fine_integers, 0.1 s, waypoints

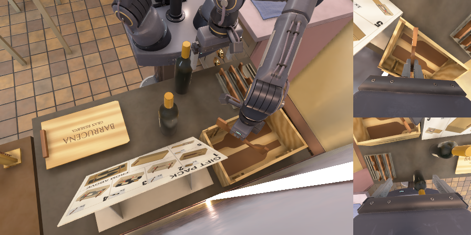R 375 -34 1124, 0 0 -100, 0 -100 0, 110. L 587 4 981, 7 3 -100, -53 85 -1, 8. Base. Camera 721 -296 1625, -36 17 -92, 34 94 4
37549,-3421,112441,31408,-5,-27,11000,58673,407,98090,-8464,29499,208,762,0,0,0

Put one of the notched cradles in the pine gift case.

37585,-3338,112427,31409,-6,-18,11000,59984,-986,97656,-6002,30098,121,0,-32,14,3
